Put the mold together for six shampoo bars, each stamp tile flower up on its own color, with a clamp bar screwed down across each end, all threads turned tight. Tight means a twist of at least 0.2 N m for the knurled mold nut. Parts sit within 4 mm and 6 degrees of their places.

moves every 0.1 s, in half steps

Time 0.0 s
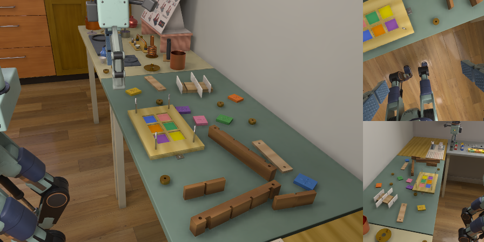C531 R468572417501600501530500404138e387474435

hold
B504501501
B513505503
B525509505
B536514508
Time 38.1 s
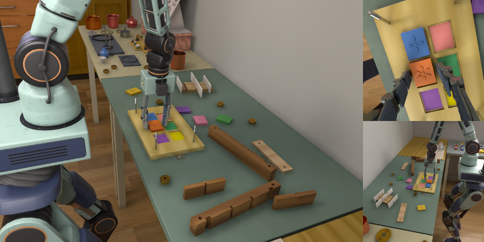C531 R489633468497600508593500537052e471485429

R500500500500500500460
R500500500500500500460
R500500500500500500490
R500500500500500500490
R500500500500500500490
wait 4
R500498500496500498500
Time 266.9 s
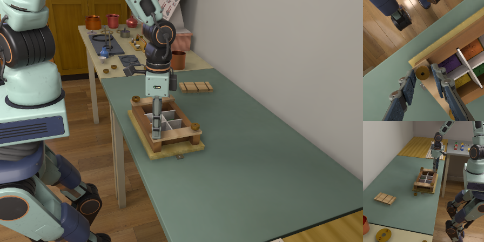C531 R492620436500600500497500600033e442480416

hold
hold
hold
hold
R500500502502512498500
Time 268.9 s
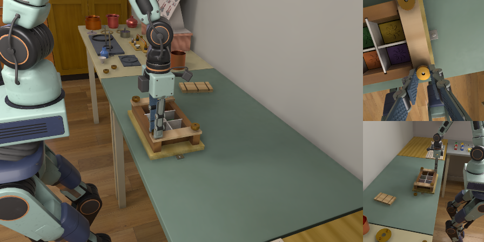C531 R492620436499600500533500406024e442478432

R504500502498610500500
R504500500498610500500
R504500500498610498500
R504500500498612498500
R504500498498610498500
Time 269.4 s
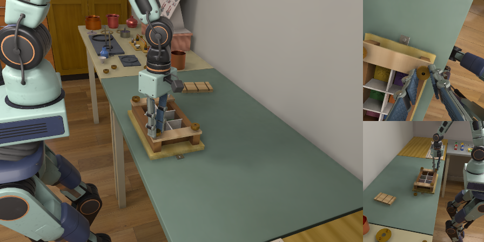C531 R492620437499600501444500417024e442478437

R502500498498610498500
R502500498498610500500
R502500498498610500500
R502500498498612500500
R500500498498610500500
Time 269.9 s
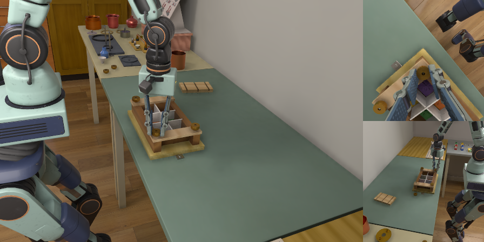C531 R492620437500600501400500506024e442479443

R500500498498610500500
R500500498498610500500
R500500498498610500500e500502520
R498500498498612500500
R498500498498600500500
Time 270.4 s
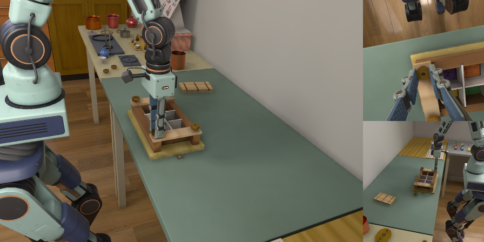C531 R492620437501600501464499593024e442479448

R498500498498584500500
R498500498498554502500
R498500498498524502500
R498500500498506500500
hold
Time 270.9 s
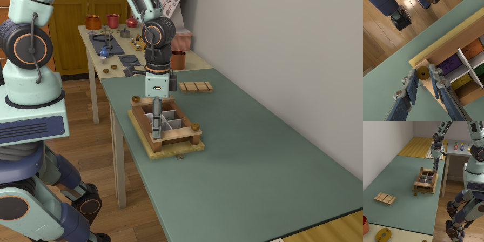C531 R492620437501600501497499600024e442480452

hold
R498500500498498500511
hold
hold
hold
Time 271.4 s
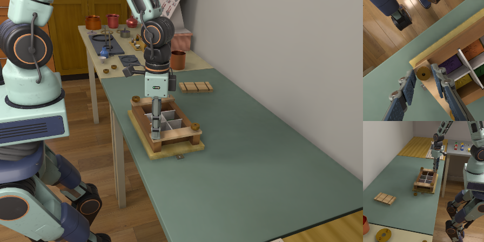C531 R492620436501600500497500600035e441480452

hold
hold
R500500500500488502500
R500500500502466502500
R500500500502438500500
R500500500500410500500
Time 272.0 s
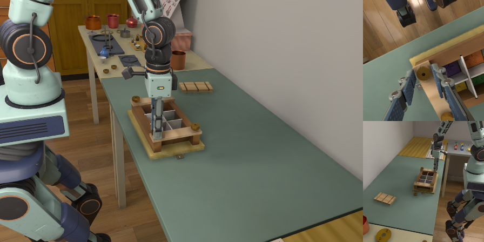C531 R492620436500600501471499596035e442480450

R500500500500396500500
R502500500502392500500
R500500500502390500500
R500500500500392500500
R500500500500390500500
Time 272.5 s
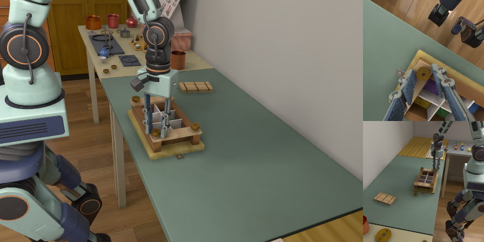C531 R492620436500600500404500527035e442479444

R500500500502388500500
R500500500502392502500
R500500500500390500500
R500500500500390500500
R500500500500390500500
